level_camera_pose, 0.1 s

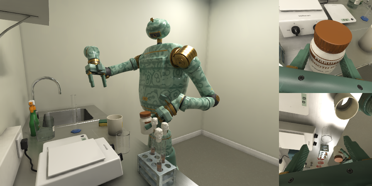R -239 84 845, 25 93 -28, 57 9 81, 79. L 35 262 678, -86 51 -8, -9 2 100, 61. Camera 406, 0 15 99, 100 0 0
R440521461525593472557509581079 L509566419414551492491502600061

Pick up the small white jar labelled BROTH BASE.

R440521461525593472577498564079 L499563425416555504507504600051
